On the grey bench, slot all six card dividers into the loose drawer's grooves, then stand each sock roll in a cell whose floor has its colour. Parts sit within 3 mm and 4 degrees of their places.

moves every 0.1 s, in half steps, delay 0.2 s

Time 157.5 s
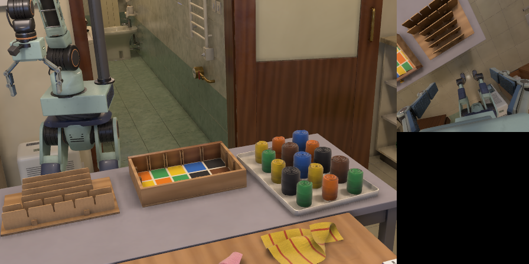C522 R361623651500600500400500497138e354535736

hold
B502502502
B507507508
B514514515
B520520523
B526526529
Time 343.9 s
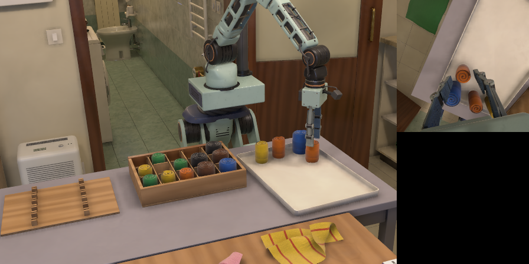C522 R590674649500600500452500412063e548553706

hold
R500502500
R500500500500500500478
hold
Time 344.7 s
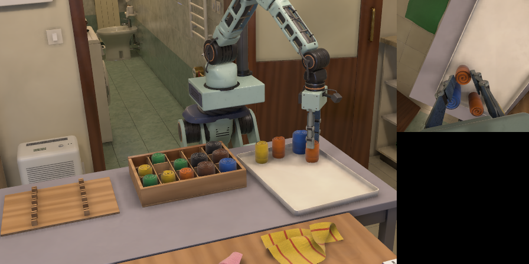C522 R590676649500600500452500412046e548553705

R500498500
R500486500
R500468500
R500442500
R497422499
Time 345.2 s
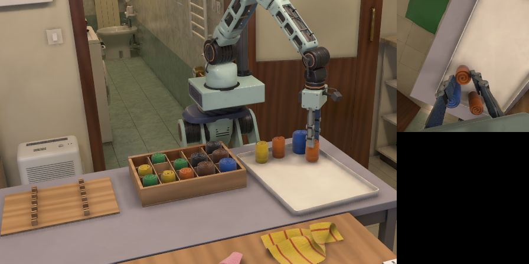C522 R590674649500600500452500412045e548553705

R489412498
R474418493
R446442487
R420464480
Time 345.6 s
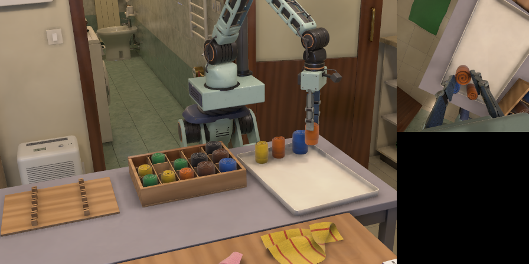C522 R588657649501600499452500412045e544547711

R402484478
R397496476
R397500476
R393500474
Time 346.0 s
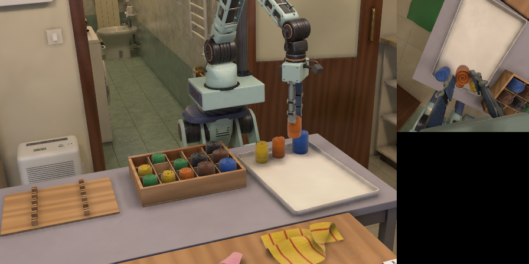C522 R571650645501600500452500412045e536543715

R393498474
R395500477
R395502477
R397500476
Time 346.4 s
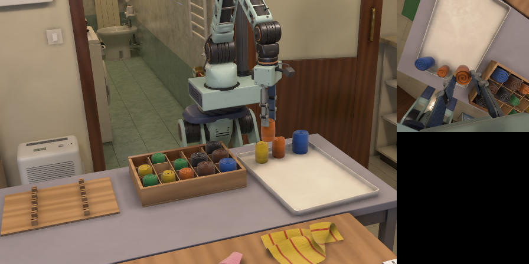C522 R551650640501600500452500412045e528541715

R397500476
R394500476
R394500476
R394500476
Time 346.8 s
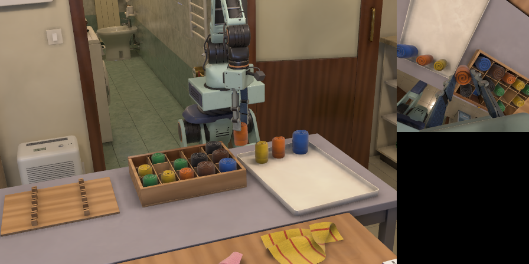C522 R525650635501600500452501412045e521542713

R398500478
R397500476
R393500474
R394500476
